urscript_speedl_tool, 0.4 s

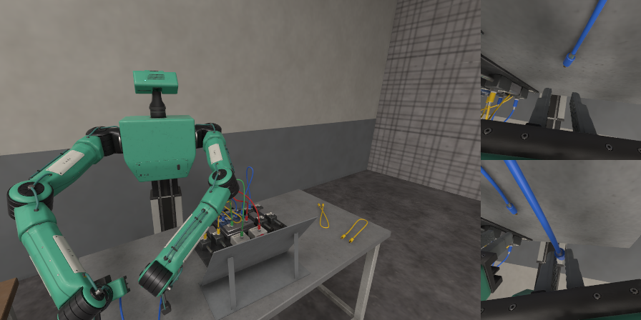R -385 605 583, -8 55 83, -91 30 -29, 12. L -273 630 662, -21 63 75, -96 1 -28, 28. Base. Camera 706, 0 29 96, 100 -1 0

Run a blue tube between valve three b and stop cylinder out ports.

speedl(in_tool([0.000, 0.001, 0.000, 0.00, 0.00, 0.00]), a=5) # right
rq_move(255) # right
speedl(in_tool([0.075, 0.014, 0.080, 0.18, 0.00, 0.18]), a=5) # left
rq_move(191) # left
set_base([0.000, 0.000, 0.000])
